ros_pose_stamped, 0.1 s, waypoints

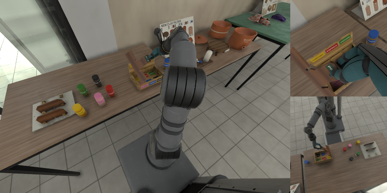R 474 -174 218, 34 71 -62, 57 -68 -47, 0, tips 14 33 104, 17 44 105, 4 43 105. Base. Camera 3 121 595, 52 -30 -80, -50 -86 0
pose: {position: {x: 0.4744, y: -0.1738, z: 0.2182}, orientation: {x: -0.873, y: -0.216, z: -0.278, w: 0.337}}
gripper: {position: 0.0000}
thumb: {thumb_x: 0.0140, thumb_y: 0.0331, thumb_z: 0.1040}
index: {index_x: 0.0174, index_y: 0.0445, index_z: 0.1046}
middle: {middle_x: 0.0040, middle_y: 0.0433, middle_z: 0.1048}
base: {forward: 0.0000, left: 0.0000, turn_left: 0.000}

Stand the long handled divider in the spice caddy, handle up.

pose: {position: {x: 0.4782, y: -0.1758, z: 0.2192}, orientation: {x: -0.875, y: -0.274, z: -0.257, w: 0.306}}
gripper: {position: 0.0002}
thumb: {thumb_x: 0.0198, thumb_y: 0.0677, thumb_z: 0.0821}
index: {index_x: 0.0158, index_y: 0.0219, index_z: 0.0914}
middle: {middle_x: 0.0043, middle_y: 0.0293, middle_z: 0.0963}
base: {forward: 0.0000, left: -0.0008, turn_left: 0.000}
